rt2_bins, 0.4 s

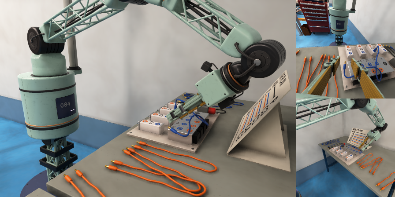R 816 -62 936, -73 21 -65, 28 96 0, 50. Base. Camera 1077 -735 1208, -48 83 -29, 87 50 0

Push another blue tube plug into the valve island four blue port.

0 129 128 121 127 130 130 224 128 128 128
